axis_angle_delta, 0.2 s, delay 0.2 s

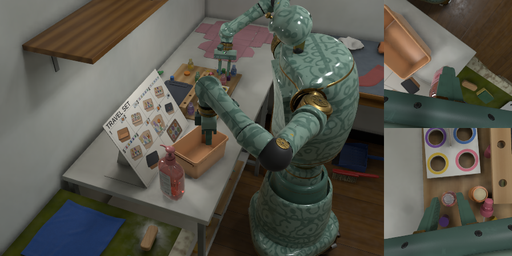R 337 -458 852, 8 42 -91, 98 -20 0, 31. L 438 279 1035, -1 1 -100, 0 100 1, 0. Base. Camera 477 1275 1898, 1 -78 -63, -100 0 -2

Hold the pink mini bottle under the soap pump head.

right position: 0.0 0.1 -0.2; gripper: 0.0
left position: 0.0 0.0 0.0
